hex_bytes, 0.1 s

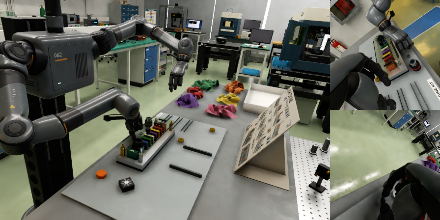R -96 523 887, 19 98 4, -3 -3 100, 4, tips 17 31 107, 25 59 109, 6 44 69, -13 41 61. L 73 357 1092, 0 100 0, 28 0 96, 14, tips 17 -25 124, 25 -67 124, 6 -44 75, -13 -40 66. Base. Camera 545, 3 40 92, 100 -7 0

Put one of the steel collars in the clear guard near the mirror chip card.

7EF8027B7800800800FCC800800800800800800800800800800800800800800800800800800DB9800800800800800800800800800800800800800800800
